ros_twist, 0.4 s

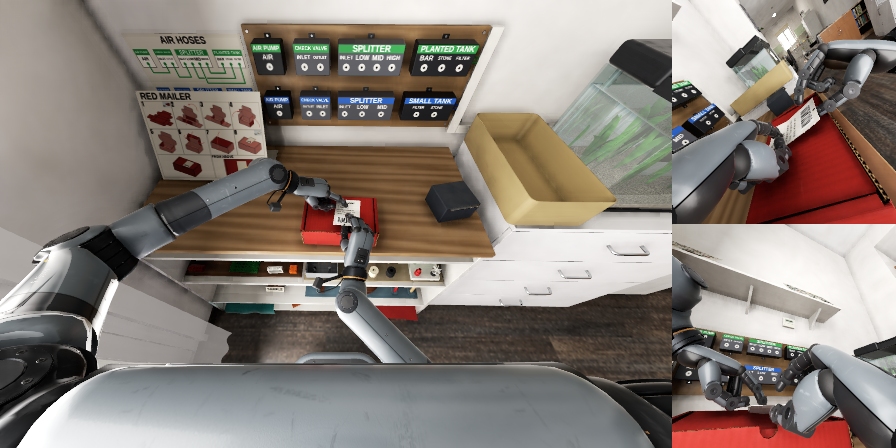R 491 -35 904, 93 20 -30, 36 -46 81, 9, tips 17 27 123, 25 62 125, 6 44 71, -13 41 63. L 571 36 867, 5 -22 -97, -20 95 -23, 0, tips 35 -78 95, 30 -115 118, 6 -40 65, -13 -38 60. Base. Head 0 55. Camera 120 0 1424, 57 0 -82, 0 -100 0

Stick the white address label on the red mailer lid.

right_twist: {linear: {x: -0.058, y: -0.004, z: -0.004}, angular: {x: 0.00, y: 0.00, z: 0.00}}
right_gripper: {position: 0.015}
right_thumb: {thumb_x: -0.001, thumb_y: -0.003, thumb_z: 0.000}
right_index: {index_x: 0.000, index_y: 0.000, index_z: 0.000}
right_middle: {middle_x: 0.000, middle_y: 0.000, middle_z: 0.005}
right_ring: {ring_x: 0.001, ring_y: -0.001, ring_z: 0.005}
left_twist: {linear: {x: 0.000, y: 0.000, z: 0.000}, angular: {x: 0.00, y: 0.00, z: 0.00}}
left_gripper: {position: 0.000}
left_thumb: {thumb_x: 0.000, thumb_y: 0.000, thumb_z: 0.000}
left_index: {index_x: 0.000, index_y: 0.003, index_z: 0.000}
left_middle: {middle_x: 0.000, middle_y: 0.000, middle_z: 0.000}
left_ring: {ring_x: 0.000, ring_y: 0.000, ring_z: 0.000}
cmd_vel: {linear: {x: 0.000, y: 0.000}, angular: {z: 0.000}}
head: {pan: 0.00, tilt: 0.00}
